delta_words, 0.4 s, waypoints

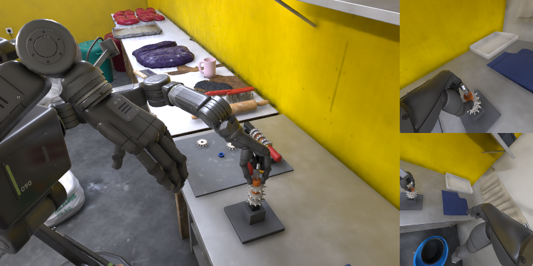R -96 307 359, 0 100 0, 95 0 -30, 96, tips 15 -12 123, 21 106 124, 4 106 125, -13 107 122, -28 104 102. L 139 558 594, 3 93 -38, -100 2 -4, 9, tips 15 -29 124, 15 -63 126, 7 -44 66, -10 -41 59, -22 -40 54. Base. Camera 731, -2 55 83, 100 4 0

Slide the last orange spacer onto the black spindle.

R right 0 L right 0 tipaway 0 open 2t500501500i500499500m500500500r500500500l500500500 B500500500
